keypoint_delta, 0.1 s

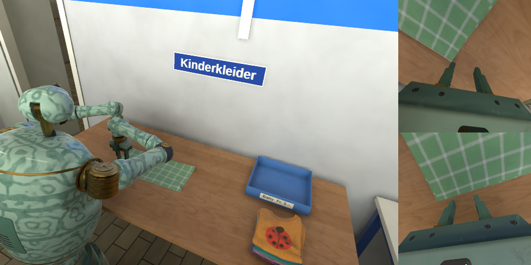R -362 774 984, 3 100 -1, 90 -3 -43, 44. L -424 759 1167, 4 99 10, -100 4 -3, 44. Base. Camera 1665, 3 51 86, 100 -6 0

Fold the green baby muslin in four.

R475504511502502500502500500 L510507513507502499506500479 B500500500
